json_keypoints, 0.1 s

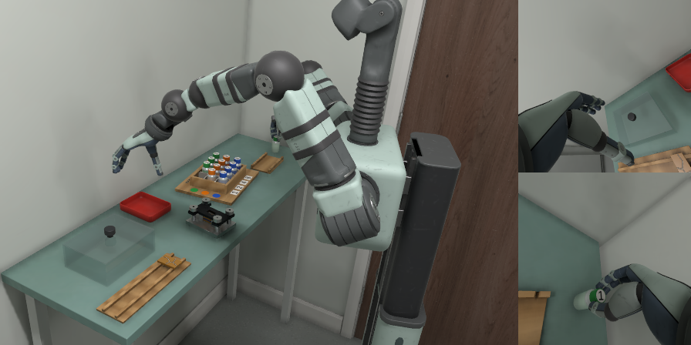R 307 -779 63, 1 -2 -100, 54 -84 3, 20, tips 12 22 104, 20 55 106, 5 55 105, -9 34 56. L 561 29 271, 0 0 -100, -100 0 0, 81, tips 13 10 103, 18 -89 104, 3 -89 105, -11 -90 102. Base. Camera 160 1061 825, 10 -89 -45, -99 -15 8
{"right": {"points": [305.7, -776.6, 183.0, 296.5, -762.3, 62.5, 318.3, -796.4, 63.6], "thumb": [12.2, 21.9, 104.4], "index": [20.1, 54.7, 105.8], "middle": [4.8, 55.2, 105.4], "ring": [-8.6, 33.9, 55.6]}, "left": {"points": [561.6, 29.2, 390.9, 511.1, 29.4, 271.0, 611.7, 29.4, 270.8], "thumb": [12.6, 10.3, 103.3], "index": [17.7, -89.0, 104.3], "middle": [3.4, -89.5, 105.3], "ring": [-10.6, -90.1, 102.1]}, "base": [0.0, 0.0, 0.000]}

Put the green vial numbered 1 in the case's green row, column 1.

{"right": {"points": [305.4, -776.6, 184.6, 300.9, -769.5, 64.3, 313.3, -789.0, 64.9], "thumb": [14.2, 34.9, 101.4], "index": [19.1, 48.7, 103.8], "middle": [4.8, 49.2, 103.4], "ring": [-8.6, 33.9, 52.6]}, "left": {"points": [561.5, 28.7, 391.0, 511.0, 29.0, 271.0, 611.6, 29.0, 270.9]}, "base": [0.1, 0.0, 0.000]}
